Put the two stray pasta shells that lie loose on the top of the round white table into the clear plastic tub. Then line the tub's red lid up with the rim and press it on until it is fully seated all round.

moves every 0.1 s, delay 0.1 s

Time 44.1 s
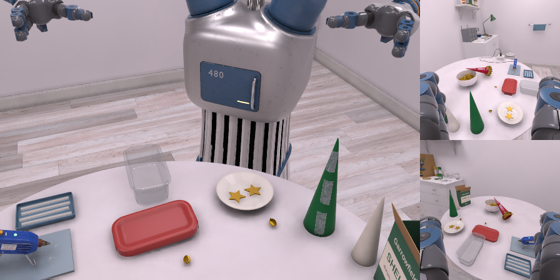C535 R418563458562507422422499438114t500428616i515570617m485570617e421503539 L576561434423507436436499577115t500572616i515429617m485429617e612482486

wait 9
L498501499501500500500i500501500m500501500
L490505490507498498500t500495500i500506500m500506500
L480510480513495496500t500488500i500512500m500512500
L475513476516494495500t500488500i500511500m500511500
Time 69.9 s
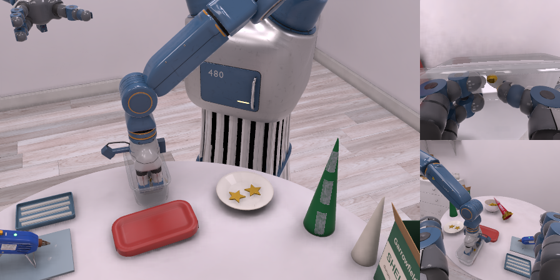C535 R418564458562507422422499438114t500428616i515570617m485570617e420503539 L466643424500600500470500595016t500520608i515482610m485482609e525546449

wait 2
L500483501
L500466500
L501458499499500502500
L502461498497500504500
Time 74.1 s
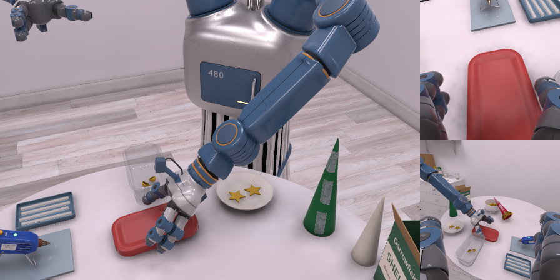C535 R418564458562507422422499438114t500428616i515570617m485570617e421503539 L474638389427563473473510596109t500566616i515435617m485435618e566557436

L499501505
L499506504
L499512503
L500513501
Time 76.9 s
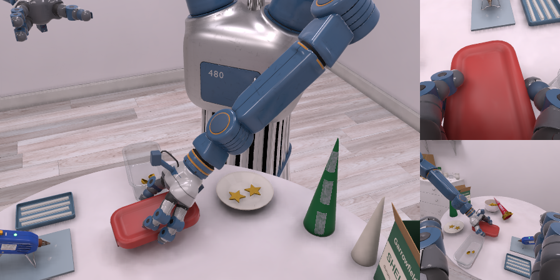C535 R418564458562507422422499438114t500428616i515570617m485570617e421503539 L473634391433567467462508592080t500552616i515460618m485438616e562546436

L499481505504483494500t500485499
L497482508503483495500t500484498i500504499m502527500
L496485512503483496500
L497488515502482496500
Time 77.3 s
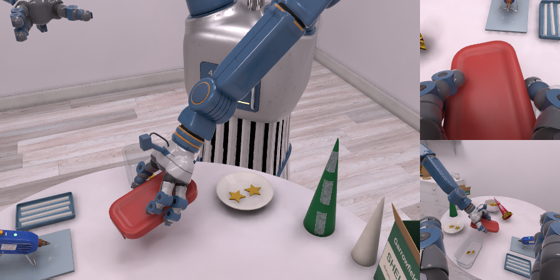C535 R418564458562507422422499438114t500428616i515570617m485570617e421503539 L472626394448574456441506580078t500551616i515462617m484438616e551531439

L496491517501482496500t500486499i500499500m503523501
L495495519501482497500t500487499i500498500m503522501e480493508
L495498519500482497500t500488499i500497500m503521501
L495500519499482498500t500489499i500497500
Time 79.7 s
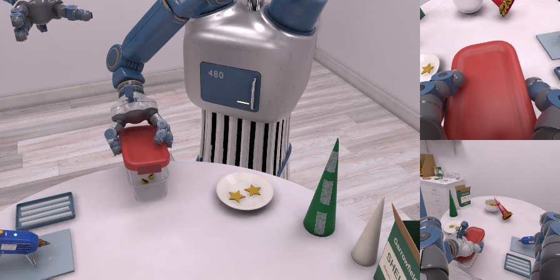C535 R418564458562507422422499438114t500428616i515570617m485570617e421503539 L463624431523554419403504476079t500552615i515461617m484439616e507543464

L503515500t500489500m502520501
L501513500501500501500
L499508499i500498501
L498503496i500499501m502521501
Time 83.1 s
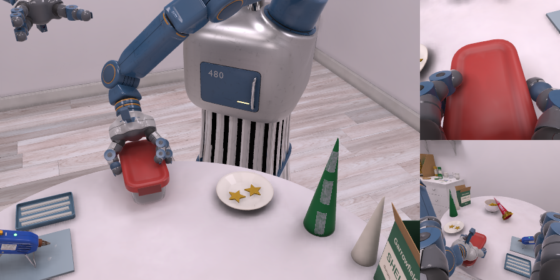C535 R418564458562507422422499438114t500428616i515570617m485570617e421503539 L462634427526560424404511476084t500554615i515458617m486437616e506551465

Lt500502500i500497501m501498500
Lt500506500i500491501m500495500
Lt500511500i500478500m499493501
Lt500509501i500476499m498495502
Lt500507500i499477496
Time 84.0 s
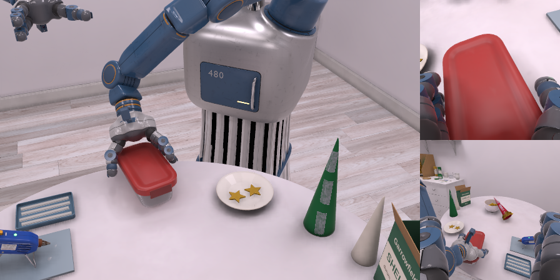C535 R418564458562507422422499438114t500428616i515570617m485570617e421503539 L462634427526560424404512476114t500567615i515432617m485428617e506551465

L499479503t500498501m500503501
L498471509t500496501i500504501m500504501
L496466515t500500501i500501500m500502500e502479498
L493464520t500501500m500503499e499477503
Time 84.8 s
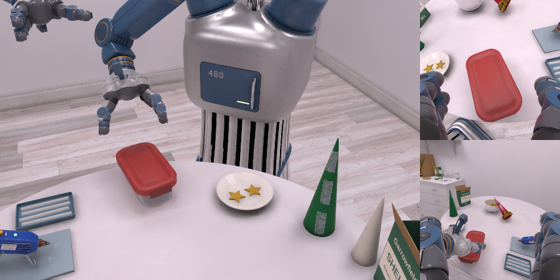C535 R418564458562507422422499438114t500428616i515570617m485570617e421503539 L458609440526560424404511476109t500566616i515435617m485435618e506532467

L499495504
hold
hold
hold
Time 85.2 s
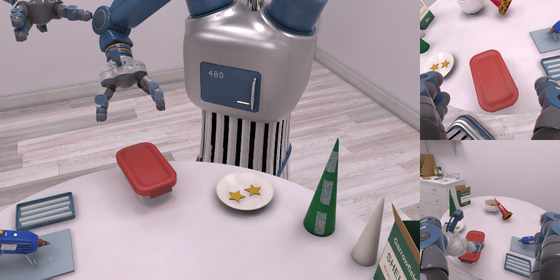C535 R418564458562507422422499438114t500428616i515570617m485570617e421503539 L457606442526560424404511476109t500566616i515435617m485435617e506531467

hold
hold
hold
hold
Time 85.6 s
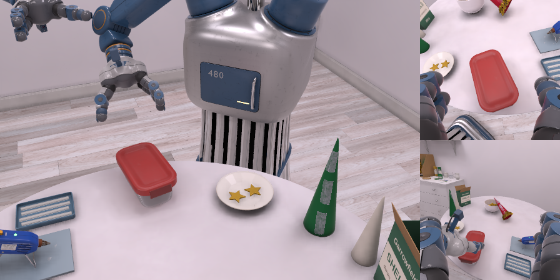C535 R418564458562507422422499438114t500428616i515570617m485570617e421503539 L457606442526560424404511476109t500566616i515435617m485435617e506531467

hold
hold
hold
hold
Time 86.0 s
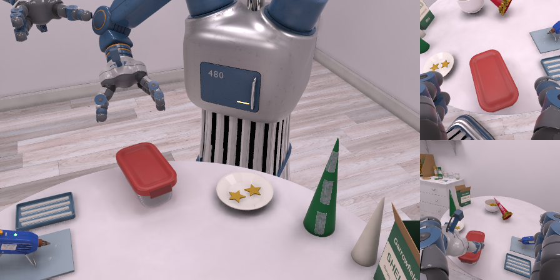C535 R418564458562507422422499438114t500428616i515570617m485570617e421503539 L457606442526560424404511476109t500566616i515435617m485435617e506531467

done
